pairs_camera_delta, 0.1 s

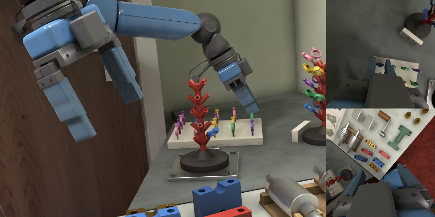R -68 2 599, 44 87 21, -49 43 -76, 94. L 216 -2 1171, 53 84 13, -17 26 -95, 28. Base. Camera 350, -11 -97 -24

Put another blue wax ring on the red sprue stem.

R: position x=+0 y=+0 z=+0 | L: position x=+1 y=+8 z=+2 rotation rx=+0.1 ry=+0.0 rz=-0.1 | base forward=+0 left=+0 turn_left=+0.0
